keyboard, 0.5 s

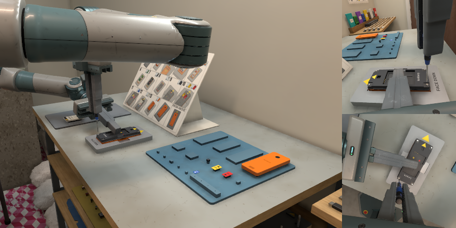R -230 286 873, 0 100 0, 77 0 -64, 13. L -175 363 892, 65 33 -68, -73 0 -69, 0. Base. Camera 402, 0 33 94, 100 0 0

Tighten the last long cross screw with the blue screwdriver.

R> d2 f3 q60 x12
